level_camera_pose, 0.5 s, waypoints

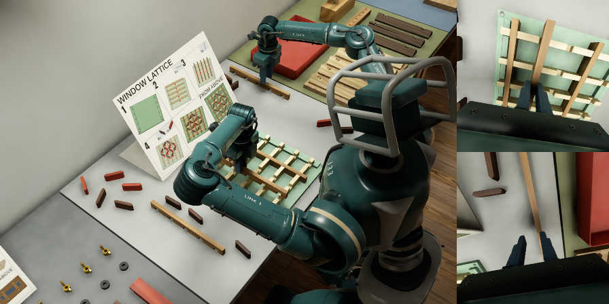R 121 1096 1362, 0 100 -1, 62 0 78, 28. L 23 1085 929, 0 100 0, 61 0 79, 11. Base. Camera 1161, -1 74 67, 100 1 0
R530774591500600499562500578028 L506771482500600500561500579011 B500500500

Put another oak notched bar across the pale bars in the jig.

R530776596500600500562500578028 L506771482500600500561500579000
